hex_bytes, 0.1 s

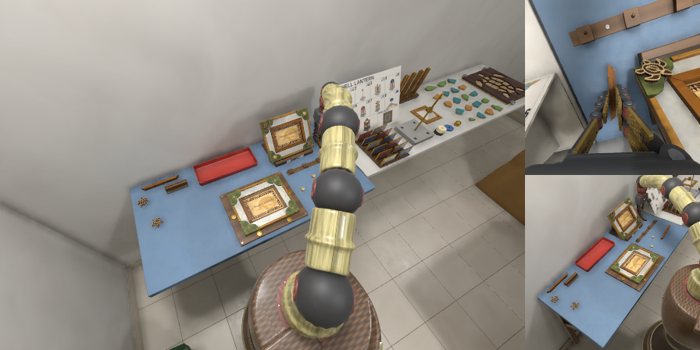R 299 871 867, 0 100 -1, -98 0 -20, 12. Base. Camera 900, 0 82 58, 100 0 0

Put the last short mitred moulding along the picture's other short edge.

80C8027A8800800800FF9800800800
